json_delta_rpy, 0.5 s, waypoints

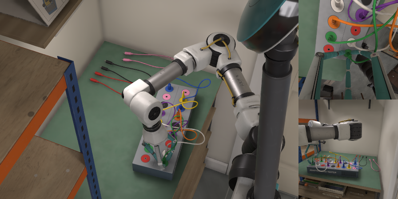R 370 -178 76, -20 0 -98, -97 10 20, 23, tips 0 -18 200, 15 8 199, -16 9 199. Base. Camera 89 587 1486, 24 -56 -79, -92 -39 -1

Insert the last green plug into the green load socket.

{"arm": {"position": {"x": -2.6, "y": 0.0, "z": 26.3}, "rotation": {"roll": 0.0, "pitch": -11.6, "yaw": -0.2}, "grip": 0.15, "thumb": {"thumb_x": 0.0, "thumb_y": -0.7, "thumb_z": -0.6}, "index": {"index_x": 3.2, "index_y": 2.1, "index_z": 0.6}, "middle": {"middle_x": -0.8, "middle_y": 0.5, "middle_z": 0.1}}, "base": {"forward": 0.1, "left": -0.1, "turn_left": 0.0}}
